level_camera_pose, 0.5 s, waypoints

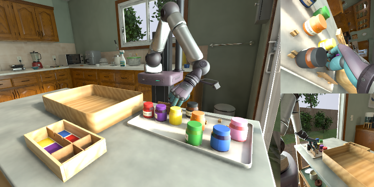R 148 263 615, -38 91 19, -58 -8 -81, 0, tips 15 40 124, 23 53 125, 7 53 124, -10 40 61, -21 40 55. Base. Camera 298, -1 27 96, 100 5 0
R537566404462591519442492419000t500500500i500500500m500500500r500500500l500500500 B500500500

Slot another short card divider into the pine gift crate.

R536555403461590518443492419000t503523490i498487494m499490494r500500497l500501497
